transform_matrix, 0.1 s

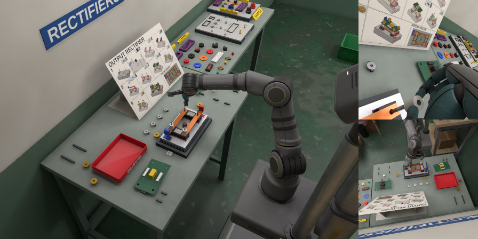R 537 -119 126, -1 1 -100, 50 -87 -1, 6, tips 15 25 90, 15 50 92, 5 38 52. Base. Camera 65 777 1032, 35 -62 -71, -87 -49 0
matrix: 0.866 0.501 -0.007 0.537 0.501 -0.865 0.006 -0.119 -0.003 -0.009 -1.000 0.126; gripper: 0.006; thumb: 0.015 0.025 0.090; index: 0.015 0.050 0.092; middle: 0.005 0.038 0.052
base: 0.000 0.000 0.000

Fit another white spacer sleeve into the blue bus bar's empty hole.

matrix: 0.865 0.501 -0.004 0.538 0.501 -0.865 0.005 -0.119 -0.001 -0.006 -1.000 0.119; gripper: 0.000; thumb: 0.015 0.030 0.088; index: 0.016 0.045 0.089; middle: 0.005 0.037 0.053
